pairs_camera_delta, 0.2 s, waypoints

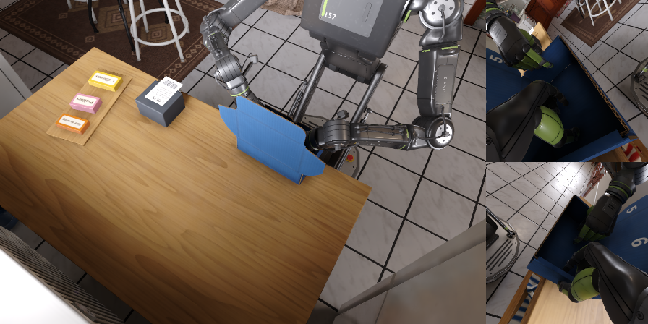R 35 -124 1091, -8 46 88, 79 57 -23, 5, tips 16 33 124, 18 62 125, 7 44 66, -10 42 59, -22 40 53. L 158 -24 1068, -6 58 81, 82 49 -29, 30, tips 15 -16 124, 15 -78 125, 6 -44 74, -10 -40 66, -22 -39 59. Base. Camera 918, 0 -52 -85

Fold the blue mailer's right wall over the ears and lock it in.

R: position x=+1 y=+0 z=+1 rotation rx=+0.3 ry=-0.2 rz=-0.1 grip=-5 thumb thumb_x=+2 thumb_y=+26 thumb_z=-11 index index_x=+3 index_y=-27 index_z=-12 middle middle_x=+0 middle_y=+0 middle_z=-1 ring ring_x=+0 ring_y=+1 ring_z=-1 little little_x=+0 little_y=+0 little_z=+0 | L: position x=+2 y=+6 z=+13 rotation rx=+0.2 ry=+0.4 rz=-0.4 grip=-3 thumb thumb_x=+2 thumb_y=-5 thumb_z=+0 index index_x=-1 index_y=-5 index_z=+0 middle middle_x=+0 middle_y=+0 middle_z=+0 ring ring_x=+0 ring_y=-1 ring_z=-1 little little_x=+1 little_y=+0 little_z=-1 | base forward=+0 left=+0 turn_left=+0.0
